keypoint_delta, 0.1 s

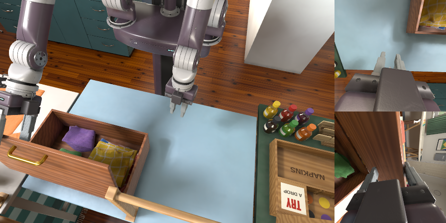R -404 492 231, -26 60 -76, -20 -80 -56, 75. L 47 613 403, -6 99 -14, -92 1 40, 28. Base. Camera 1657, 1 84 55, 100 -1 0

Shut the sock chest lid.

R507505516495494496498499503 L500500500500500500500500500 B500500500
